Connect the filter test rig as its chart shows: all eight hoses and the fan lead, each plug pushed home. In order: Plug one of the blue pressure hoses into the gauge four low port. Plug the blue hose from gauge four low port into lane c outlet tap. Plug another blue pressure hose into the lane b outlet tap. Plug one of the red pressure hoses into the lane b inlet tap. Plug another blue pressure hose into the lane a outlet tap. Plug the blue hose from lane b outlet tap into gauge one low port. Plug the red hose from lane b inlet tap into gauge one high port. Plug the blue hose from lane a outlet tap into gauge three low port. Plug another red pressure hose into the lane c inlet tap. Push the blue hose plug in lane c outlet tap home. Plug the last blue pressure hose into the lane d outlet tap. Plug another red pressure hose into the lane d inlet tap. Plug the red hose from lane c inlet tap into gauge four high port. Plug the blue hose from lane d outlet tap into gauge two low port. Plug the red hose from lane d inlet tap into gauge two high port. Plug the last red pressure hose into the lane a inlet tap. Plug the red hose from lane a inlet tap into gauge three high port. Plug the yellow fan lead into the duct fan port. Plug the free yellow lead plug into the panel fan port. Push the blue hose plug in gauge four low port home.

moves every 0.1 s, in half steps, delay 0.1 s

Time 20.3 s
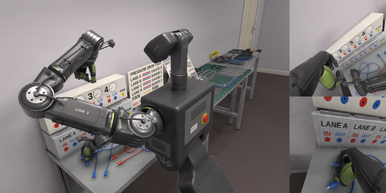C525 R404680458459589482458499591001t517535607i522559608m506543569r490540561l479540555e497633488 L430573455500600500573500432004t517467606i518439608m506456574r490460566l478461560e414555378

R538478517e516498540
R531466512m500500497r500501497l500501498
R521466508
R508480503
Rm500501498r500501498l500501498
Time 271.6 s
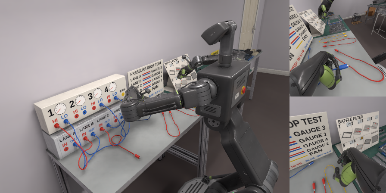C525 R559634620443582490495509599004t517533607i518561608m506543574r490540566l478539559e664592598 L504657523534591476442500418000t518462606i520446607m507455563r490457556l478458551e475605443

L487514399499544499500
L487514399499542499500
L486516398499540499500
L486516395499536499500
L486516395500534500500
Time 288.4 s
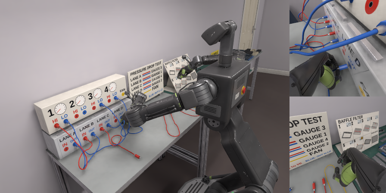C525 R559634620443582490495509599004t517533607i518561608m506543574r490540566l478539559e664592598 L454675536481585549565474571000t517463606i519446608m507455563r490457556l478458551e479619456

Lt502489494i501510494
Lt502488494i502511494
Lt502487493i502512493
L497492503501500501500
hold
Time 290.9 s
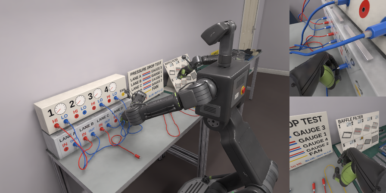C525 R559634621443582490495509599004t517533607i518561608m506543574r490540566l478539559e664592598 L453673538481585549565474572000t516461605i519446608m507455563r490457556l478458551e479618458

hold
hold
Lt502490495i502511493m500500501r500500501
Lt502498498i501503496m500501505r500501502l501501503
Lt501506501i499494499m499499507r500502505l501502507
Lt500509502i498491499m500501509r500502508l500502505
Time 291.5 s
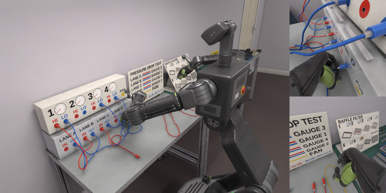C525 R559634620443582490495509599004t517533607i518561608m506543574r490540566l478539559e664592598 L454673537481585549565474572000t518462606i520445608m507456566r490458558l478459553e479618458

Lt499509503i498491500m500501507r500501507
Lt500505500l500500502
Lt500501499i500499500r500500502
hold
L507486496499500501500i500501500l501500501
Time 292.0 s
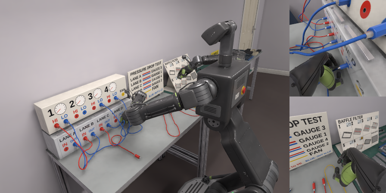C525 R559634620443582490495509599004t517533607i518561608m506543574r490540566l478539559e664592598 L454673537481585549565474572009t518470607i518435608m506456574r490460566l478461558e479618457

L520466492497502503500
L541448488496510504500
L568440491493520507500l500500501
L586444495493528510500
L596456503493534510500e498484516
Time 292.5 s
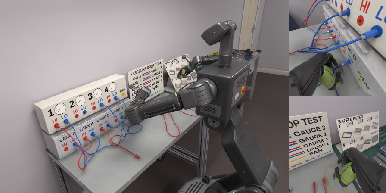C525 R559634620443582490495509599004t517533607i518561608m506543574r490540566l478539559e664592598 L465662536482586547573480565009t518470606i518436608m506456574r490460566l479461559e477615457

L599466511493536510500t500499500i500501500e502486531
L600474521493536510500t500494498i501505498m500500498r500500498l500500498e509494547
L601484528493534510500t500498499i500502499m499500500r499500500l500501500e514500558
L601492534493534510500t500494498i501506498m500500498r500500498l500500498e521502569
L598500540494532508500t500501500i500501500m500500501r500500501l500500501e526508572
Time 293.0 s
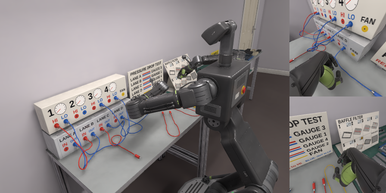C525 R559634621443582490495509599004t517533607i518561608m506543574r490540566l478539559e664592598 L493655542489588546592492539004t518467605i518439606m506457573r490460565l479461559e480613470

L595510542497532508500t501496499i501505499m500500499r500500499l500500499e532510572
L594526544498530507500t500502502i500498502m500500502r500500501l500500501e538516569
L588540544498528507500r500500501e543522564
L574556540498522504500e544528552
L557568531501514501500i499499500e540534537
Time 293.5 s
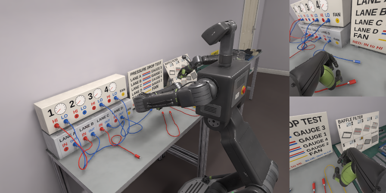C525 R559634621443582490495509599004t517533607i518561608m506543574r490540566l478539559e663592598 L518663554495589545599500512003t518466606i519440608m506457574r490460566l478461559e490618488

L536566518501508501500
L514550506
L503530500501500499500
L500512497
L499502496
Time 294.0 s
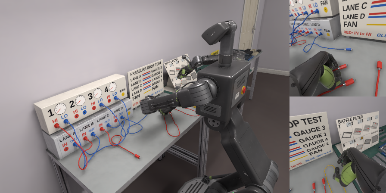C525 R559634620443582490495509599004t517533607i518561608m506543574r490540566l478539559e663592598 L524676559496589545600500507004t518467607i518439608m506457574r490460566l478461559e495625490

hold
hold
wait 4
L499498496
hold
hold
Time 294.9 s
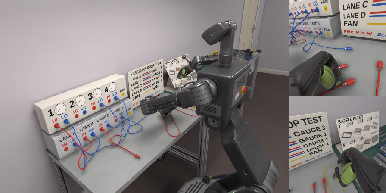C525 R559634621443582490495509599004t517533607i518561608m506543574r490540566l478539559e663592598 L524677558497589545600500507004t518467607i518439608m506457574r490460566l478461559e495625490

hold
L493508498
L484518498
L483522497
L489520497500502500500
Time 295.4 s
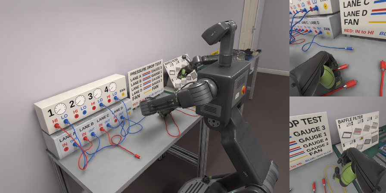C525 R559634621443582490495509599004t517533607i518561608m506543574r490540566l478539559e663592598 L521680558497589545600500507004t518467607i518439608m506457574r490460566l478461559e494626488

L493516496
L494510497
L497504506e507512499
L500504511e511518500
L500502508e510512502
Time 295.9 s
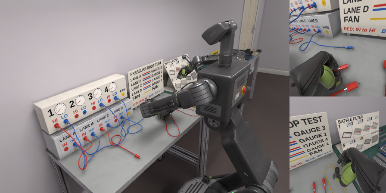C525 R559634620443582490495509599004t517533607i518561608m506543574r490540566l478539559e663592598 L520683559497589545600500506003t518466606i518439607m506457574r490460566l478461559e495628487

L500502503t500502501
Li500499501
Lt499496501i500504501
Lt500496501
Li501505500
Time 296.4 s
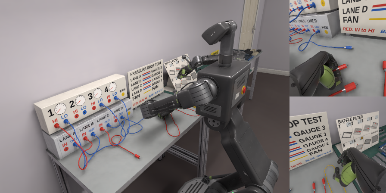C525 R559634620443582490495509599004t517533607i518561608m506543574r490540566l478539559e663592598 L520683560497589546600500506000t518464606i518442608m506457574r490460566l478461559e495629487

Li501505500
Lt500499498i501504498m500500499r500500499
Lt500494496i501508495m500500497r500500497l501500497
L501502499t501489493i502511492
L500488497t501488494i502511494m500500497r500500497
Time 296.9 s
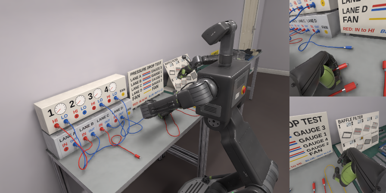C525 R559634621443582490495509599004t517533607i518561608m506543574r490540566l478539559e663592598 L520683560497589545600500506000t518463605i519446606m506457571r490460563l479461557e495629487

L500472497t501489495m500500497r500500497l501499498
L500460497t501494498i501506498m500500497l501499498
L500458497t500496499i499504499m500500497r500500497l500500498
L500472497m500500497r500500497l500500498
L501488499i500505498m500500497l500500498
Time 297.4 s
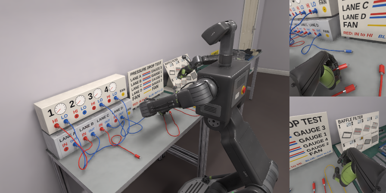C525 R559634620443582490495509599004t517533607i518561608m506543574r490540566l478539559e663592598 L520675560497589545600500506000t517463606i519446607m506457567r490460559l479460554e494626487

Lt501494498m500500497r500499498l500499498
hold
L497496494500498500500t501494497m500499498r500499498l500499498
L489490477499492499500e492494494
L477480458500484497500e484492483
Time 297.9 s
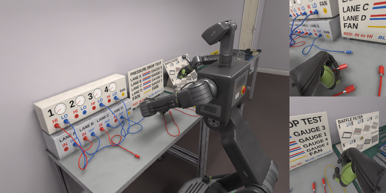C525 R559634621443582490495509599004t517533607i518561608m506543574r490540566l478539559e663592598 L519674558496589545600500509000t517463606i519445608m507456563r491459557l478459551e493626487

L464470438499474496500m500499499r499498499l500499500e476496465
L450466424499466493500t501494497i501506497e472498452
L439468420500464492500e465486445
L431472424503462492500t501492496i501507496e458464446
L426478433505460490500t502491495i502508495e461466441
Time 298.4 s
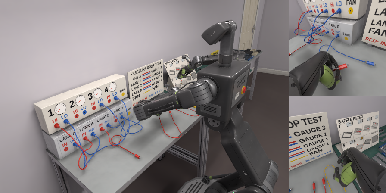C525 R559634620443582490495509599004t517533607i518561608m506543574r490540566l478539559e663592598 L505666539489589543592493538000t517463606i519446608m507455562r490457556l478458551e484621473

L418486440505462490500t502490495i502509495e469482430
L410492445507464490500t501491496e475488421
L405498449509466492500t501495498i500505498e478488419
L401506456509472492500e484488422
L398514464512476492500e489486428
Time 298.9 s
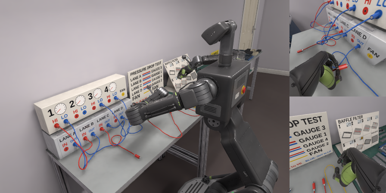C525 R559634620443582490495509599004t517533607i518561608m506543574r490540566l478539559e664592598 L480665525482588545574482564000t517463606i520446608m507455562r490457556l478458551e478617452

L395522476510482493500t501493497i501506497
L396530486507486496500t501492496i501508496
L404536497504492496500t501491495i501509495
L416536507503494497500t501490494i501510494
L437528510t502488494i502511494
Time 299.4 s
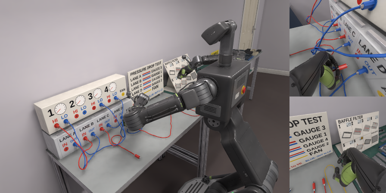C525 R559634620443582490495509599004t517533607i518561608m506543574r490540566l478539559e664592598 L453674522481586548565474572000t517463606i519446608m507455562r490457556l478458551e478617444

L460518507t502487493i502512493
L482508504
L496502501501500501500t501491495i501508495
Lt501494497i501505497
L500498497
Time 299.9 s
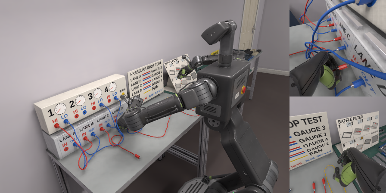C525 R559634620443582490495509599004t517533607i518561608m506543574r490540566l478539559e664592598 L448676524480585548564474572000t517463606i519446608m507455562r490457556l478458551e478617445

L500498497e497492500
hold
hold
hold
L494496503
L487494507
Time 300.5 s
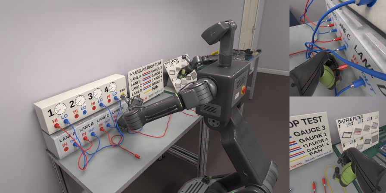C525 R559634620443582490495509599004t517533607i518561608m506543574r490540566l478539559e664592598 L448676524480585548564474572000t517463606i520446608m507455562r490457556l478458551e478616446

L486494508
L490496510
L494494508
L498490504
L500486503t501493496i500507496
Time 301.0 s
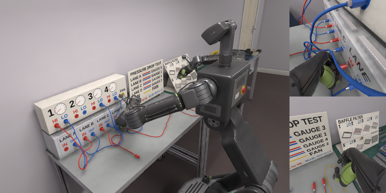C525 R559634620443582490495509599004t517533607i518561608m506543574r490540566l478539559e664592598 L445675526480586548564474572000t517463606i520445608m507455562r490457556l478458551e478616447

L500486503t501491496i500509496
Lt502490495i502510495
Lt502489494i502511494
Lt502488493i502512493
hold
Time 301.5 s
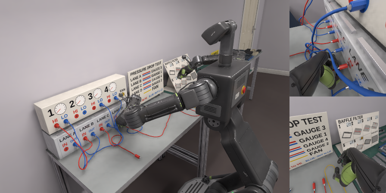C525 R559634620443582490495509599004t517533607i518561608m506543574r490540566l478539559e663592598 L445674526480586548564474572000t518461606i522445609m507455562r490457556l478458551e477616447

L500494506t501488494i500513492
hold
hold
hold
L497494506
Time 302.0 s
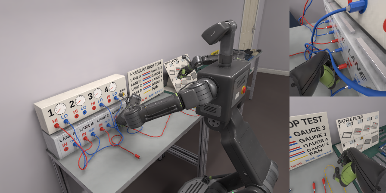C525 R559634620443582490495509599004t517533607i518561608m506543574r490540566l478539559e663592598 L445674526480585548564474572000t517461605i519445608m507455562r490457556l478458551e477616448

L497494511
L494492514
L490492515
L488492517
L487492518
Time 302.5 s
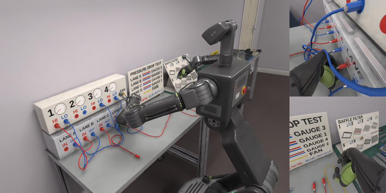C525 R559634620443582490495509599004t517533607i518561608m506543574r490540566l478539559e663592598 L445674528480586548564474573000t517461605i519445608m507455562r490457556l478458551e478616450

L484492518
L487492515
L488490517
L490490515
L494492508
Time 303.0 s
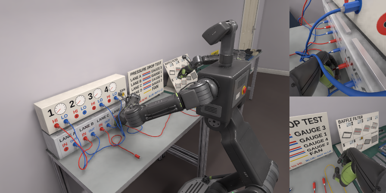C525 R559634620443582490495509599004t517533607i518561608m506543574r490540566l478539559e663592598 L444674528480586547564474573000t517460605i519445608m507455562r490457556l478458551e478616451

L500494503
L503496497
L506496495
L506496495
hold
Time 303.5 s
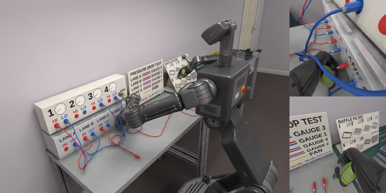C525 R558634621443582490495509599004t517533607i518561608m506543574r490540566l478539559e664592598 L445674528480585548564474572000t517461605i519445608m507455562r490457556l478458551e477616449

hold
Lt502491495i502511493m500500501r500500501
Lt501498498i500503496m500501505r500500503l501502503
Lt501506501i499494499m500502510r500502508l501502506
Lt500510502i499491499m500500508r500501506l501502507
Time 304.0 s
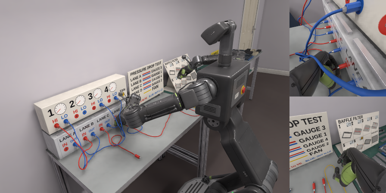C525 R559634620443582490495509599004t517533607i518561608m506543574r490540566l478539559e664592598 L445674528480585548564474572000t518462605i519443608m507456568r490458559l479460554e477616449

Lt500510503i499491500m500500506r500501503
Lt499505500i499495500r500500502l500501503
Lt500501499i500499500r500500502
Lm500500501r500500502
L512496489r500500502
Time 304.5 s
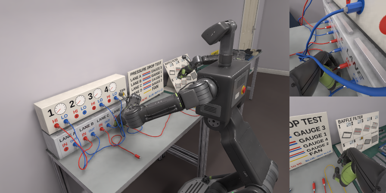C525 R559634620443582490495509599004t517533607i518561608m506543574r490540566l478539559e664592598 L445674528480585548564474572009t517470606i518435607m507456573r490459565l479461560e478616449

L532492473r500501501e496492476
L559482466500502500500
L589468471499504501500
L604462485496514504500
L602460503491528505500
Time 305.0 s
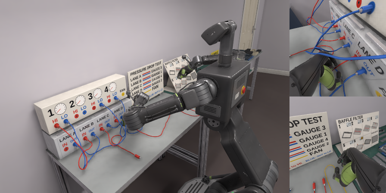C525 R559634620443582490495509599004t517533607i518561608m506543574r490540566l478539559e664592598 L463668522481586548568476569009t518470606i518436607m507456574r490460566l479461560e477615443

L590462514490542507500t500499500i500501500e495486518
L573466513488552508500t500495498i500505498m500500499r500500499l500500499e493478510
L558470509488560508500t500498500i500501500m499500500r500499500l501500500e493476493
L544474503490564507500t501494498i501505498m500500498r500499498l500499498e494474473
L531476498493566507500t500501500i500501500m500500501r500500501l501500500e496472457
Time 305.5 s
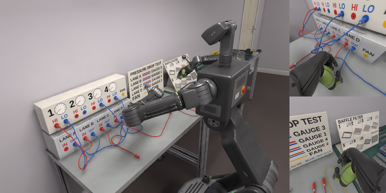C525 R559634621443582490495509599004t517533607i518561608m506543574r490540566l478539559e663592598 L483659525498590544595488529004t518467606i518439607m506456573r490459565l479461559e476610443

L523478492496566507500t501496498i501505498m500500499r500500499l500500499e499470443
L520480486498566507500t500501501i500500501m500500501r500500501l500500501e503470431
L516480482500566508500t500495499i500504499m500500498r500500498l500500499e509470422
L511486473500566508500t499503502i499497502m500500501r500500501l500500501
L507488463501566507500
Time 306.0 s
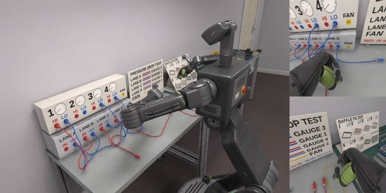C525 R559634620443582490495509599004t517533607i518561608m506543574r490540566l478539559e664592598 L489655521517592536595496468000t518464605i519442606m506457572r490460564l479461558e478602424

L506494453501564504500m500500502
L504498444503564503500
L502500441503560500500
L499500443503552500500
L497502448503548500500
